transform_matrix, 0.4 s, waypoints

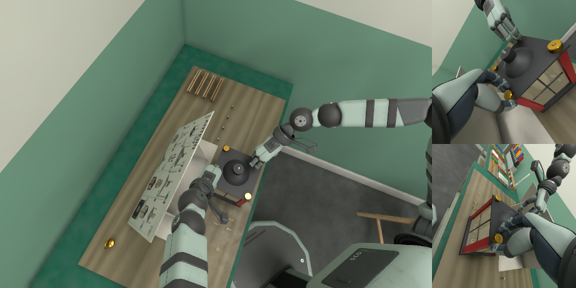R 468 -20 194, 0 7 -100, -8 99 7, 26, tips 13 20 105, 20 58 105, 6 59 105, -8 34 54. L 495 152 192, 3 -6 -100, -56 83 -7, 26, tips 13 -20 105, 20 -58 105, 6 -59 105, -8 -34 55. Base. Camera 388 274 880, 28 -27 -92, -53 -85 8
right matrix: -0.997 -0.076 -0.003 0.468 -0.076 0.995 0.068 -0.020 -0.003 0.068 -0.998 0.194; gripper: 0.026; thumb: 0.013 0.020 0.105; index: 0.020 0.058 0.105; middle: 0.006 0.059 0.105; ring: -0.008 0.034 0.054
left matrix: -0.828 -0.560 0.031 0.495 -0.561 0.826 -0.060 0.152 0.008 -0.067 -0.998 0.192; gripper: 0.026; thumb: 0.013 -0.020 0.105; index: 0.020 -0.058 0.105; middle: 0.006 -0.059 0.105; ring: -0.008 -0.034 0.055
base: 0.000 0.000 0.000

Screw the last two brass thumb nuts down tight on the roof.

right matrix: -0.618 -0.784 -0.053 0.468 -0.786 0.617 0.038 -0.020 0.003 0.065 -0.998 0.194; thumb: 0.013 0.019 0.105; index: 0.020 0.059 0.105; ring: -0.008 0.034 0.055
left matrix: -0.149 -0.987 0.067 0.495 -0.989 0.148 -0.013 0.153 0.003 -0.068 -0.998 0.191; ring: -0.008 -0.034 0.056
